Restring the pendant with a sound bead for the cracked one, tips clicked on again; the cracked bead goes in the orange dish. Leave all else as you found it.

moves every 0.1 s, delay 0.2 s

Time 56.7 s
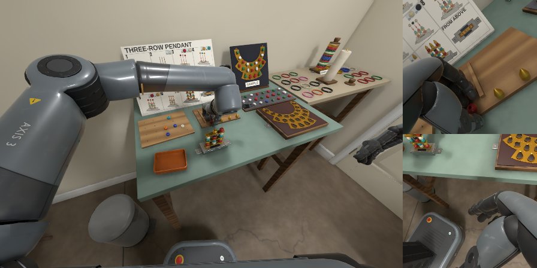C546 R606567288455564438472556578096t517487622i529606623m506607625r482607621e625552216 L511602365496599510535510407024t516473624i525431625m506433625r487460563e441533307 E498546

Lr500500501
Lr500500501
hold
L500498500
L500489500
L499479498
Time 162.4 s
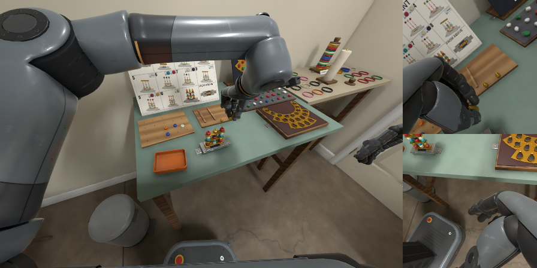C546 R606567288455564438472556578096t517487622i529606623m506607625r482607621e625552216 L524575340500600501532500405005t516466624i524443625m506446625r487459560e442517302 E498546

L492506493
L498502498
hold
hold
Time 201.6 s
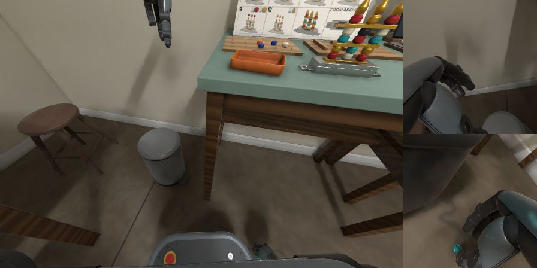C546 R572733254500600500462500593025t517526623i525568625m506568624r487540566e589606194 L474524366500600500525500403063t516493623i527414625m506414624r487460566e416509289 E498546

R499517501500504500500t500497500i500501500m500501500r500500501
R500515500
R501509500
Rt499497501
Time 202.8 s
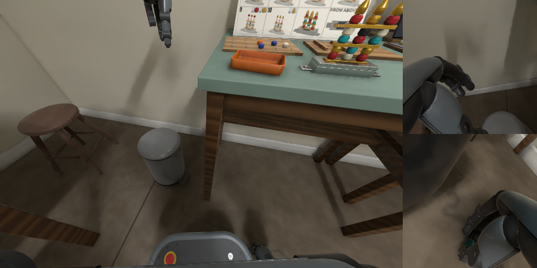C546 R572741254499600500469499595015t517532622i525565624m506563623r487540563e587611200 L474524366500600500525500403063t516493623i527414625m506414624r487460566e416509289 E498546

Ri500497500r500500497
hold
Rr500501498
hold
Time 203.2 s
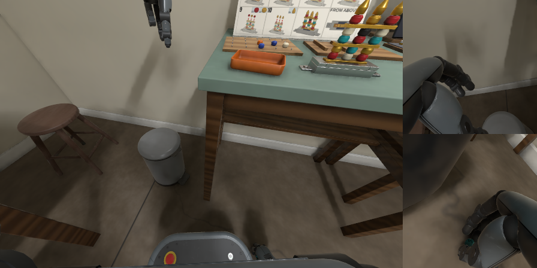C546 R572741254499600500469500595015t518532622i525565624m506563623r487540559e587611199 L474524366500600500525500403063t516493623i527414625m506414624r487460566e416509289 E498546

Rr500502499
Rr500501500
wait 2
R500500498
R500495498
R500488500i500498500m500499501
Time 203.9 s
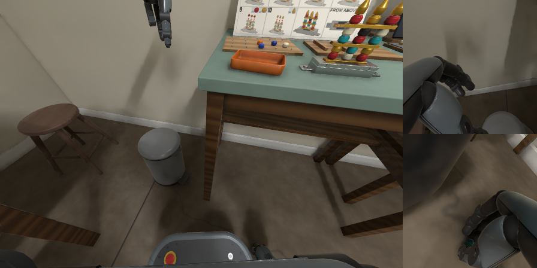C546 R572741254500600500469500595014t518533622i525564624m506563623r487542558e586611199 L474524366500600500525500403063t516493623i527414625m506414624r487460566e416509289 E498546

R501484500t500501500
R501489500t499498501m500500501r500498509
Rt499501501i500497500m500496500
Ri500496500m500496500
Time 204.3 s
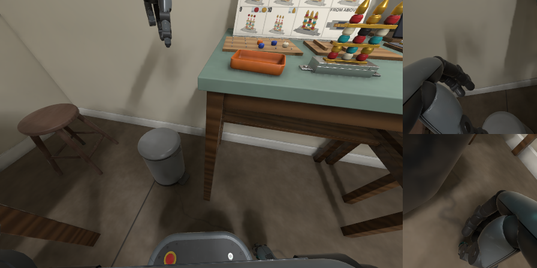C546 R572736254500600500469500595012t517534623i525562624m506562624r487541560e585608194 L474524366500600500525500403063t516493623i527414625m506414624r487460566e416509289 E498546

Rt500503500m500495500r500500502
Rt500504500i500496500m500496500
Ri500496500m500496500
Rt500503500i500496500m500495500
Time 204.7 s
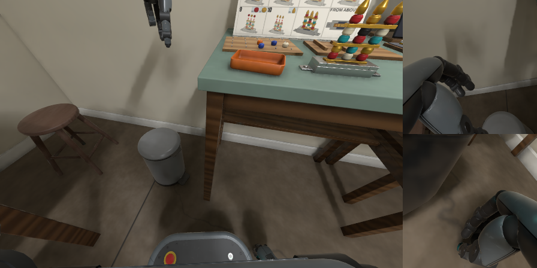C546 R572736254500600500469500595005t517536623i524558624m506557624r487540567e585608194 L474524366500600500525500403063t516493623i527414625m506414624r487460566e416509289 E498546

Rt500499500i500499500m500501500
Rt500492500i501509500m500510500
Rt500489500i501512500m500513500
hold
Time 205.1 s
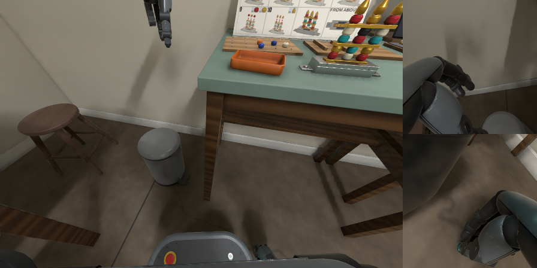C546 R572736254500600500469500595004t517536623i524556624m506557624r487540567e585608194 L474524366500600500525500403063t516493623i527414625m506414624r487460566e416509289 E498546

hold
Rm500501500
hold
R500504500
R500510501
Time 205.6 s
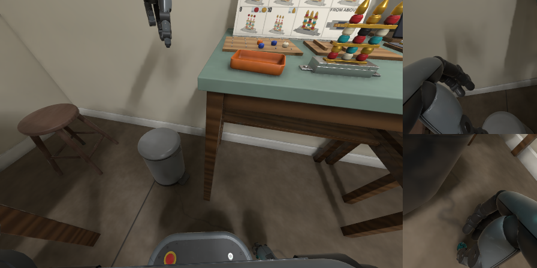C546 R572736254500600500469500595023t517527623i525566624m506566624r487540567e585608194 L474524366500600500525500403063t516493623i527414625m506414624r487460566e416509289 E498546

R500512501
R500510500
R500507499
hold
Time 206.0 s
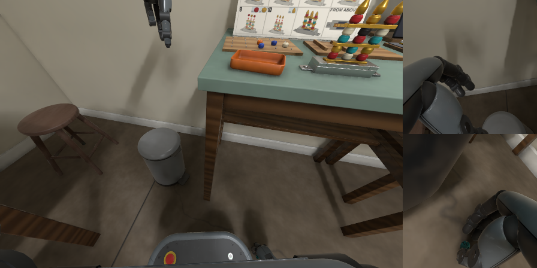C546 R572739254500600500469500595023t517527623i525567624m506566624r487540567e586610198 L474524366500600500525500403063t516493623i527414625m506414624r487460566e416509289 E498546

hold
Rt500500501m500499500
Rt500504500i500496500m500495500
hold
Rt500505500i500496500m500495500
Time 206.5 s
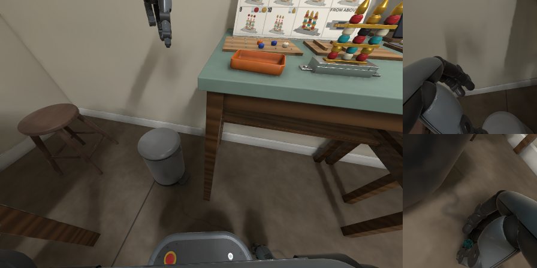C546 R572740254500600500469500595021t517528624i525566624m506565624r487540567e586611199 L474524366500600500525500403063t516493623i527414625m506414624r487460566e416509289 E498546

Rt500505500i500496500m500495500
Rt500505500i500496500m500495500
Rt500506499i500496500m500495500
Rt500507499i500496500m500495500
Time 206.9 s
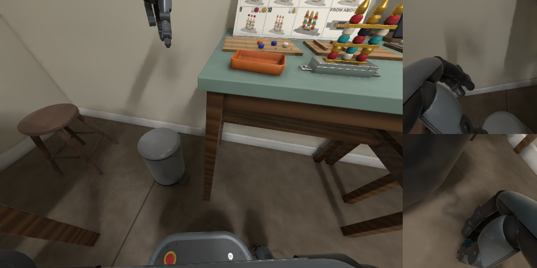C546 R572740254500600500469500595013t517530624i525561624m506558625r487540567e586611199 L474524366500600500525500403063t516493623i527414625m506414624r487460566e416509289 E498546

Rt500508499i500495500m500495500
Rt500503499i500495500m500495500
Rt500506498i500499499m500499499
Rt500509497i500499498m500499498r500500497
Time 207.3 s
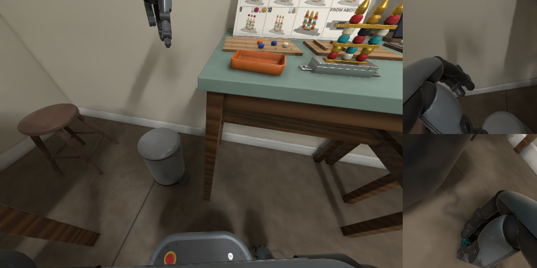C546 R572740254500600500469500595009t517530625i524557625m506554625r487540567e586611198 L474524366500600500525500403063t516493623i527414625m506414624r487460566e416509289 E498546

Ri500500499
Rt501511498i500498500m500498500r500500497
Ri500496499m500497499r500500497
hold
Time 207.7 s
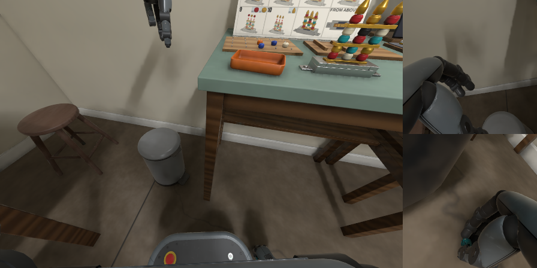C546 R572740254500600500469500595008t517532624i524558625m506554624r487540564e586611199 L474524366500600500525500403063t516493623i527414625m506414624r487460566e416509289 E498546

Rr500500497
hold
R499502501
R500504501i500497499r500501498
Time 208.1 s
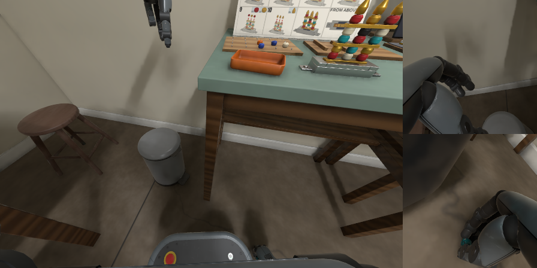C546 R572740254500600500469500595007t517532624i524557624m506554624r487540561e586611199 L474524366500600500525500403063t516493623i527414625m506414624r487460566e416509289 E498546

hold
hold
R499504501
hold
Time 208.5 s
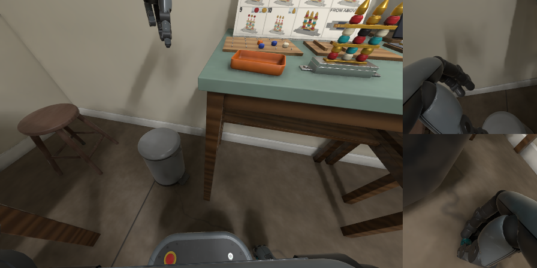C546 R573740254500600499469501595007t518532624i524558624m506554624r487541559e586611199 L474524366500600500525500403063t516493623i527414625m506414624r487460566e416509289 E498546

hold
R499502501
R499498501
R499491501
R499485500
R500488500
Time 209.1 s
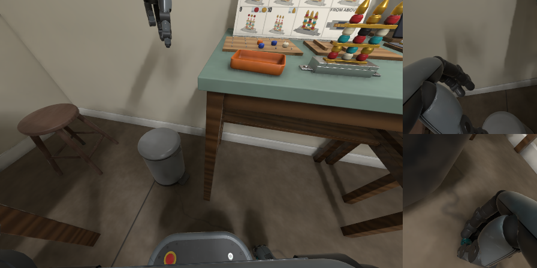C546 R572740254500600500469500595007t517533624i524558624m506554624r487541559e585610197 L474524366500600500525500403063t516493623i527414625m506414624r487460566e416509289 E498546

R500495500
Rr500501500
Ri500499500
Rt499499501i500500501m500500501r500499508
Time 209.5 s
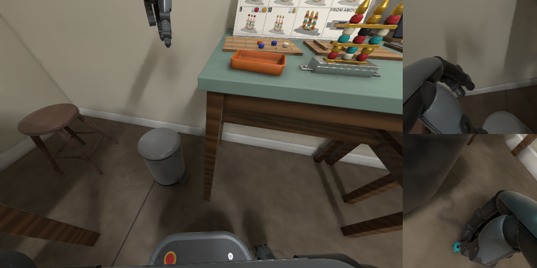C546 R572736254500600500469500595000t518540622i524555623m506551623r487541559e585608194 L474524366500600500525500403063t516493623i527414625m506414624r487460566e416509289 E498546

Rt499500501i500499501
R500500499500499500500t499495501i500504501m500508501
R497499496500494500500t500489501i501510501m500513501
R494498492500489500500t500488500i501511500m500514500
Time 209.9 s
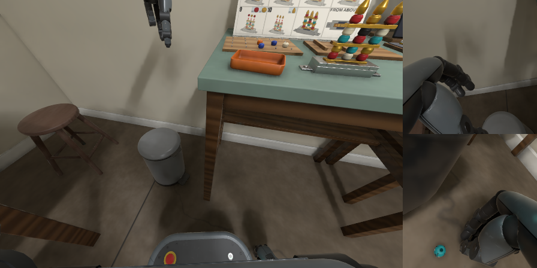C546 R572736254500600500468500595000t517540623i524555624m506552624r487540566e585608194 L474524366500600500525500403063t516493623i527414625m506414624r487460566e416509289 E498546

R493498489500486500500i501508500
R492499487500485500500
R493499487500485500500e523493516
R493499488500486500500e520494516
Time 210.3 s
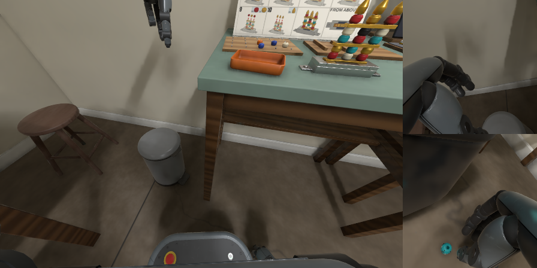C546 R569735250500600500453500588021t517528623i525565625m506566624r487540567e594605198 L474524366500600500525500403063t516493623i527414625m506414624r487460566e416509289 E498546

R496499493500491500500e513496511
Re505498505
hold
hold
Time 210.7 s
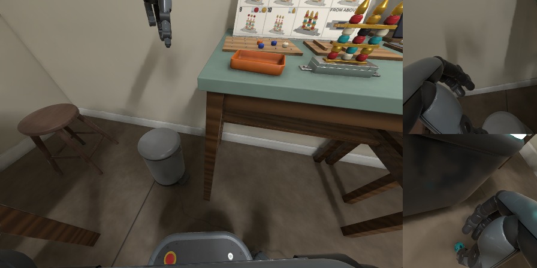C546 R567735246500600500439500579022t517527623i525566625m506567624r487540567e599604203 L474524366500600500525500403063t516493623i527414625m506414624r487460566e416509289 E498546

hold
R499506500
R498512500
R499514501
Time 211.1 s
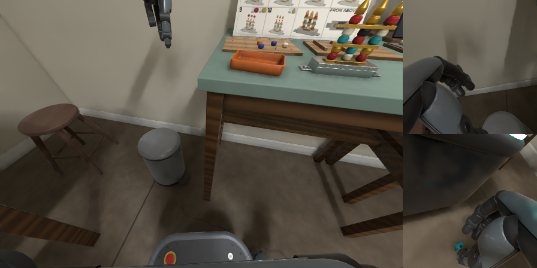C546 R567736246500600500439500580022t517527623i525566625m506567624r487540567e599604204 L474525366500600500525500403063t516493623i527414625m506414624r487460566e416509289 E498546

R500511500
R500506500
hold
hold
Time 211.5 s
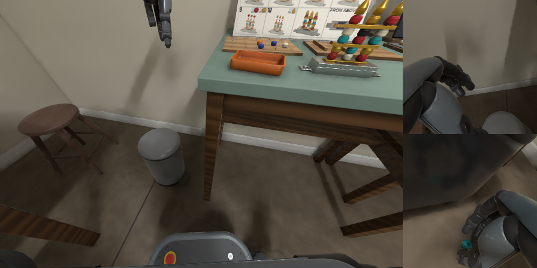C546 R567740246500600500439500580022t517527623i525566625m506567624r487540567e598608208 L474525366500600500525500403063t516493623i527414625m506414624r487460566e416509289 E498546

Rt500502501i500497500m500498501
Rt500504501i499495500m500496501
Ri499495500m500495500
Rt500506500i499495500m500494500
Rt500504499i500498499m500498499
Rt501509498i500496499m500497499r500500498
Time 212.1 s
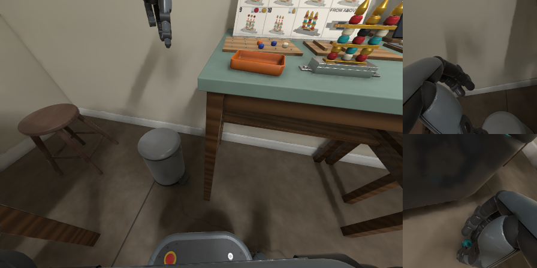C546 R567740246500600500439500580016t517529624i525561625m506562625r487540567e598608208 L474525366500600500525500403063t516493623i527414625m506414624r487460566e416509289 E498546

Rt501508498i500497499m500497499r500500497
hold
Rt500505499m500496499r500500497
Ri500498500r500500497
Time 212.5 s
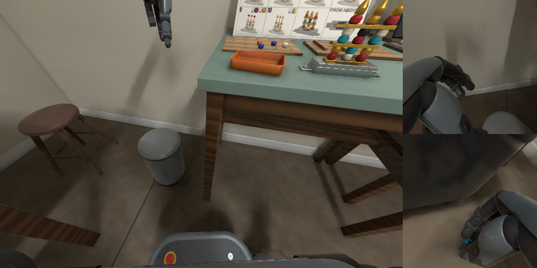C546 R567740246500600500439500580008t517535623i525558624m506560625r487540564e598608208 L474525366500600500525500403063t516493623i527414625m506414624r487460566e416509289 E498546

hold
R500501500r500500497
R500503500
R500504500
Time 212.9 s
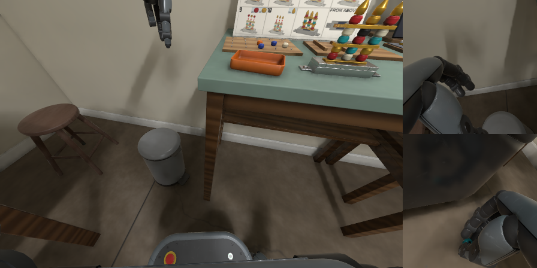C546 R567740246500600500439500580007t517535624i524558625m506560625r487540561e598608208 L474525366500600500525500403063t516493623i527414625m506414624r487460566e416509289 E498546

R500502500r500501499
R500499500
R500496500
R500493500
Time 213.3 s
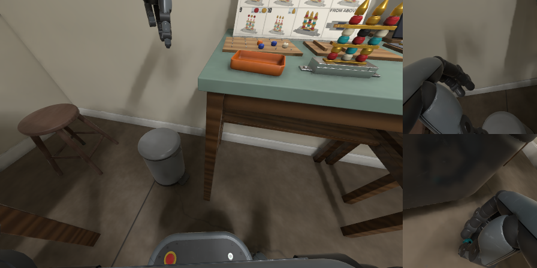C546 R567740246500600500439500580007t517535624i524558625m506560625r487541559e598608208 L474525366500600500525500403063t516493623i527414625m506414624r487460566e416509289 E498546

R500490500
R500488500
hold
R500497500t499504499
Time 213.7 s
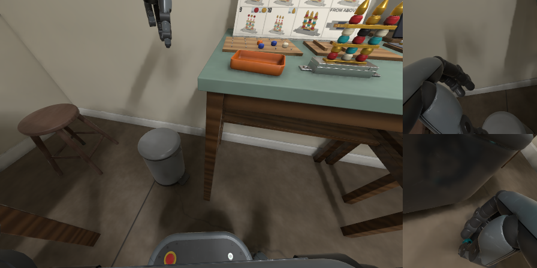C546 R567736246500600500439500580007t517535624i524558625m506560625r487541559e599605204 L474525366500600500525500403063t516493623i527414625m506414624r487460566e416509289 E498546

hold
Rr500500501
R501499501t500504499m500497499
R503492504t500503499m500498499
